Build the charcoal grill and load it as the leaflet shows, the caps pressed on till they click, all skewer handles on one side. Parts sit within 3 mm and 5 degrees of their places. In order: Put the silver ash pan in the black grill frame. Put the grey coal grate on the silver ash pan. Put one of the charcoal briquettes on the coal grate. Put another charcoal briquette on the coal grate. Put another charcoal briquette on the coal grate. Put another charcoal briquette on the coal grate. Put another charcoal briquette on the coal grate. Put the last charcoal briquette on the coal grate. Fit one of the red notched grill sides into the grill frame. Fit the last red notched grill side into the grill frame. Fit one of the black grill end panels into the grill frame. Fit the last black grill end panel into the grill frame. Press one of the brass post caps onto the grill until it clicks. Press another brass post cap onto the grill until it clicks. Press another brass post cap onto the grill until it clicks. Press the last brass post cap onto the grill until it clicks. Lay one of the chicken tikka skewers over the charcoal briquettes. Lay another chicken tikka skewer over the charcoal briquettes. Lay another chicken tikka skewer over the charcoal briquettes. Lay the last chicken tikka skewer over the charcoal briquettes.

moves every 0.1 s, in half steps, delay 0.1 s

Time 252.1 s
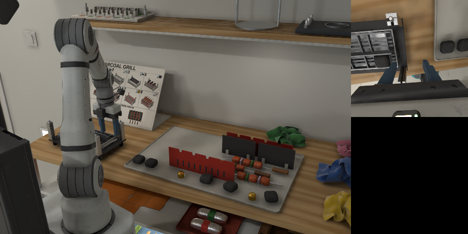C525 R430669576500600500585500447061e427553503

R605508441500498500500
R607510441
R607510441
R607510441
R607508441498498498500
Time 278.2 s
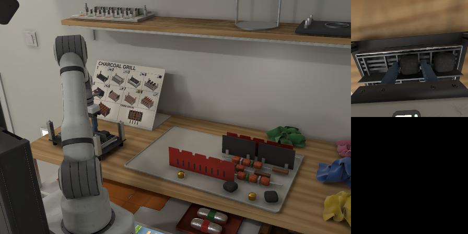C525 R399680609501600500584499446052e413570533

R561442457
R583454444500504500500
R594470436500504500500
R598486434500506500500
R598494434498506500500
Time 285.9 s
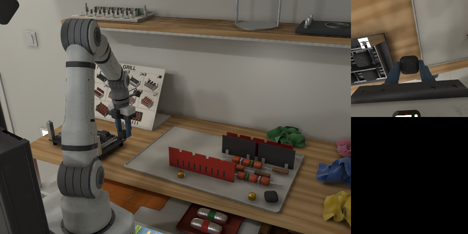C525 R439670578500600500579500439041e431554505

R403496574500494500500
R403496572500494500500
R403496570500494502500
R403498570500496502500
R403498570500496502500
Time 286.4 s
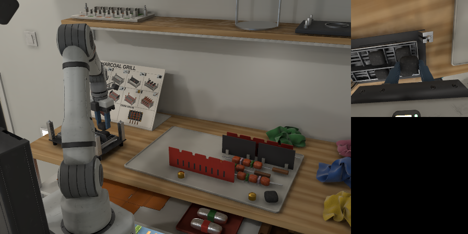C525 R415669596500600499582500443041e423559518

R403500570502494500500
R404502568
R406504566500496502500
R417506558500498502500
R432508548
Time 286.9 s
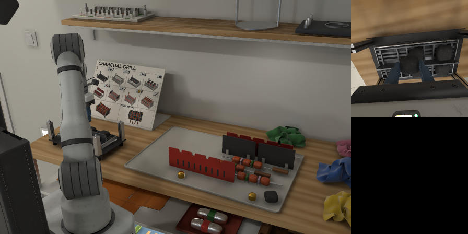C525 R391669613500600499584500446041e412569531

R452512535
R467514525
R482512513
hold
hold
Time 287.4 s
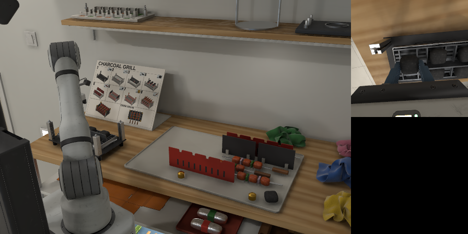C525 R382672620500600499584500446041e406577539

R502498500
hold
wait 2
R500514500
R502530500500498498500
R502540500
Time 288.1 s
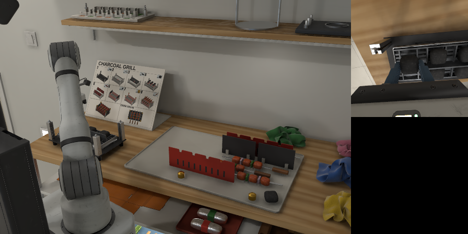C525 R382673620500600500584500446041e406577539

R500538500
R500530500
R500520500
R500510500
hold
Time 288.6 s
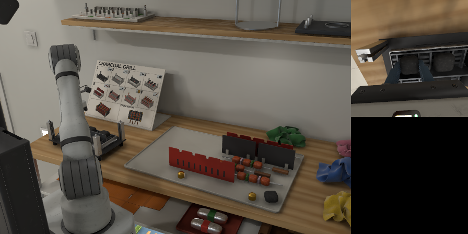C525 R382681620500600499585499447041e405580542

hold
R500502498500500500514
R500502498500500500511
hold
hold
R500500500
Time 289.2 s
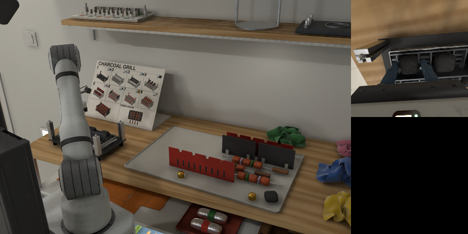C525 R382681620500600500585500447056e405580542

hold
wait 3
R502476498
R507454495500500500509
R529434480500498500500
R556432464500496500500
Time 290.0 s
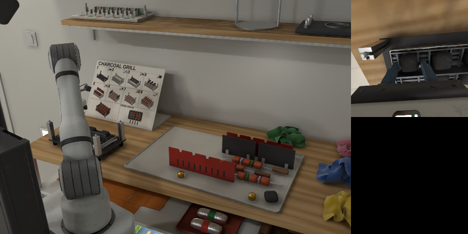C525 R383677620500600500585499447052e405578540

R578442451500494500500
R591460443500494500500
R594478438498494500500
R598486436498492500500
R598492436500492500500
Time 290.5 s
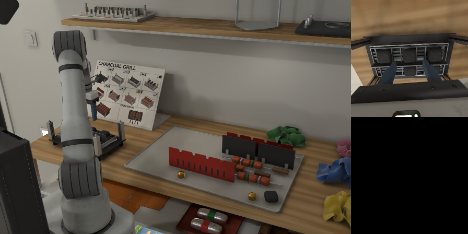C525 R401665608500600500587500451061e416565526

R598496436500492498500
R598500436500492498500
R598500438500492498500
R598500438500492500500
R598498436498492500500
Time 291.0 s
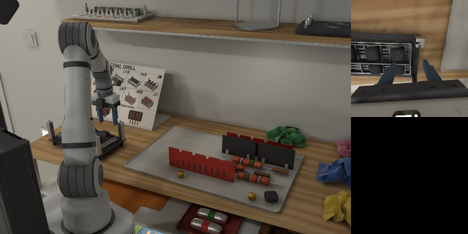C525 R426665592500600500590500457061e426557513

R598500436498492498500
R598500436500492498500
R598498436500492498500
R598498436500492500500
R598500436498492498500
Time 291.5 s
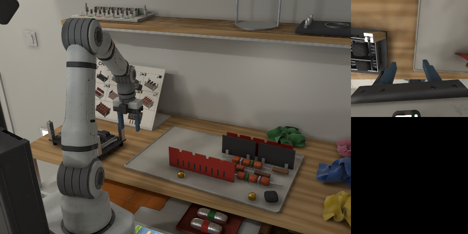C525 R450664576500600500593501464061e433553502

R598500438498492498500
R598500436500492498500
R600498436500492500500
R600500436500492498500
R600500438498492498500
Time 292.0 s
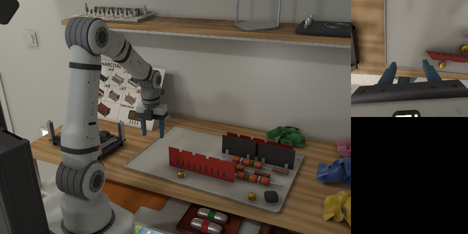C525 R475664560499600501595501470061e439551494

R598502436498492498500
R600502436498492498500
R600504436500492498500
R600506438500492498500
R600508438500492500500
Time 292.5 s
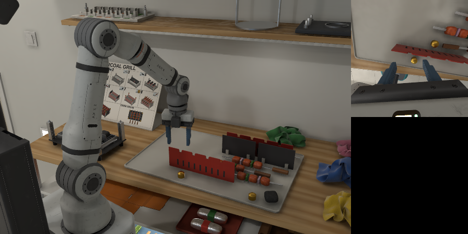C525 R499665544499600500597501477061e446552491

R600508438498492500500
R600510438498492498500
R600510438498492498500
R600512438500492498500
R600512438500492498500
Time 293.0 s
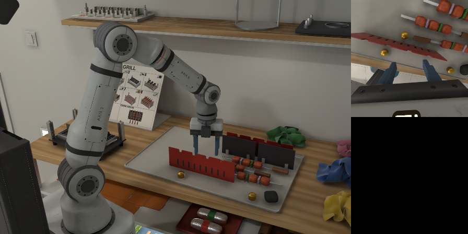C525 R524667528499600500599501484061e459555490

R600514438500492498500
R601514440498492498500
R601518440498492500500
R599520440500492500500
R597524440500494498500
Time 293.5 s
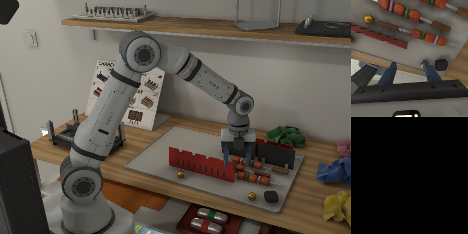C525 R548671513499600500600501491061e475562488

R595526442500494498500
R580526450
R563526461
R543528474500498498500
R528528484
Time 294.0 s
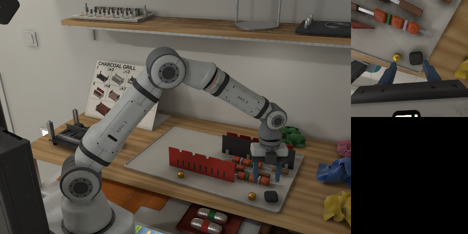C525 R570677499499600500600501496061e491572484

R513520492
hold
hold
R500500500
hold
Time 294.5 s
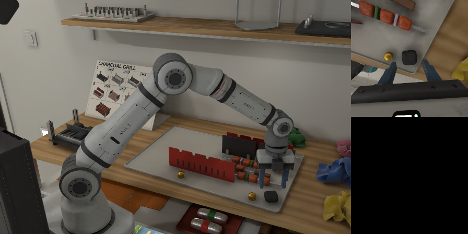C525 R573681497500600500600500496061e495576483

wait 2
R498512500
R498524500500502500500
R498538500
R500542502
R500538500
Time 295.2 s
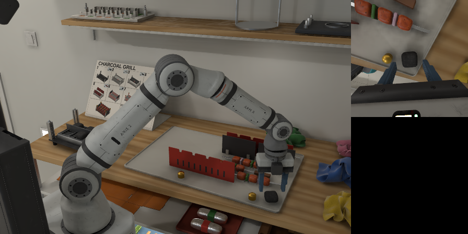C525 R573685497500600500600501495061e496577484

R500530500
hold
R500504500
R500500500
R500500500500500500469
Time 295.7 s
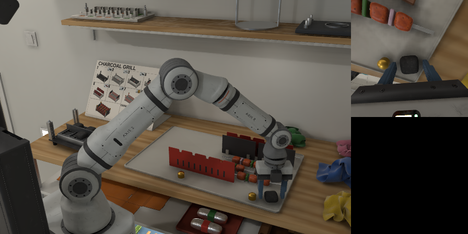C525 R573691497500600500600500495061e499580484

hold
hold
hold
hold
hold
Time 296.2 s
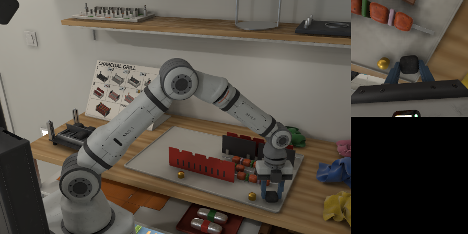C525 R573691497500600500600500495042e499580484

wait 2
R492478503
R481456511
R453440525500502500500
R426442537500504500500
R406454548500506500500
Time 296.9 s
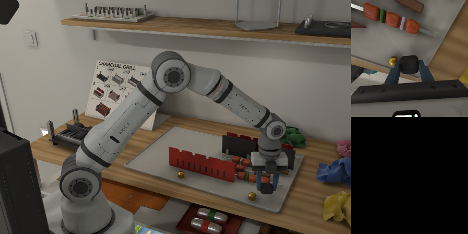C525 R567683501500600500600500495042e493575484

R398466551500506502500
R394478553500508502500
R394482553500508502500
R393486555500508502500
R395490555500508502500
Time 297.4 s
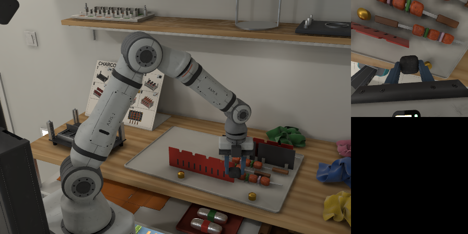C525 R541676513500600500599500488042e474562488

R395492555500510502500
R393492555500510500500
R393492557500508500500
R395492557500508502500
R395492559500508502500
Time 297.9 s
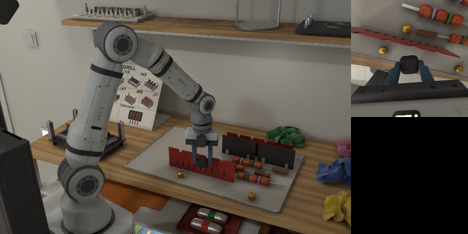C525 R515674527500600499598500481042e458554490

R395492559502508502500
R395490561502508502500
R395490561500510502500
R395492561500510502500
R396492563500508502500
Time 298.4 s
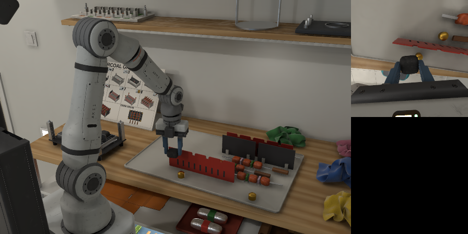C525 R489672542500600499596500473042e444551491

R396492563502508502500
R396492565502508502500
R396494565500508502500
R398494565500508502500
R398494565500510502500
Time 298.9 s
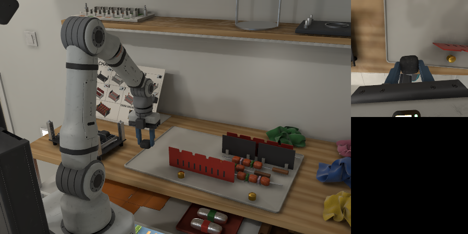C525 R463670557500600499594500466042e436550493

R396494563502510502500
R394494563502508502500
R396496565500508502500
R396496565500508502500
R396496565500510502500
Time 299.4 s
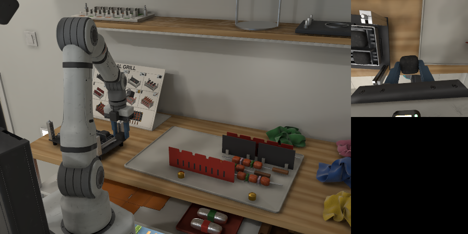C525 R437669572500600499591500459042e430552500

R394496563500510502500
R394498563500508500500
R396500565500508500500
R396500563500508502500
R396500563502510502500
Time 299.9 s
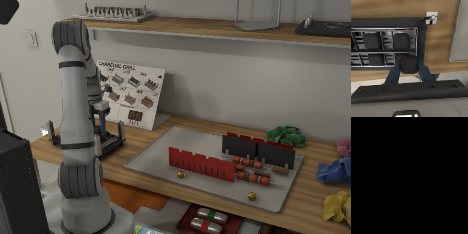C525 R411668588500600499588499452042e421556511

R395500561502508502500
R394502563500508502500
R397504561500506502500
R410506553
R427508542500502500500
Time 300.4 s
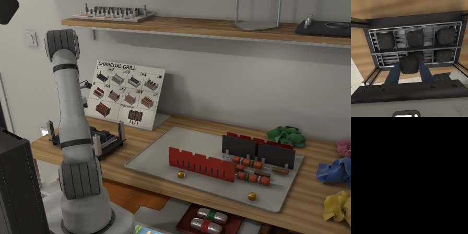C525 R385669603500600499584500446042e410564524

R446512532
R463516523
R479510511
R492502503502500502500
hold
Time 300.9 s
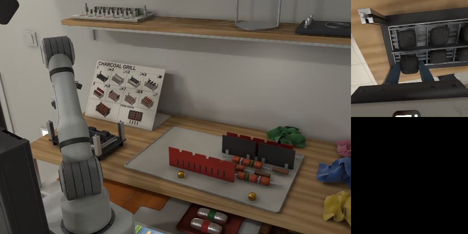C525 R375672609500600499584500446042e403571532

hold
R502510500
R502520500
R502530500
R500532500
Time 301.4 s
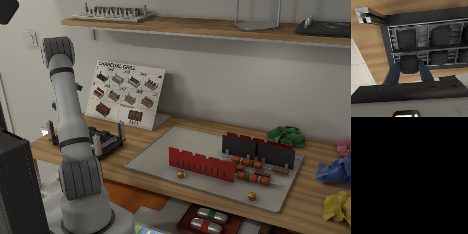C525 R375674609499600500584501446042e403572532

R500530500
R500524500
R500518500
R500514500
hold
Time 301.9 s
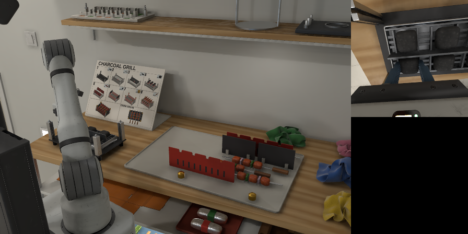C525 R375680609499600500584500446042e402574534

hold
R500502500498500500514
R500502500498500500511
hold
hold
hold
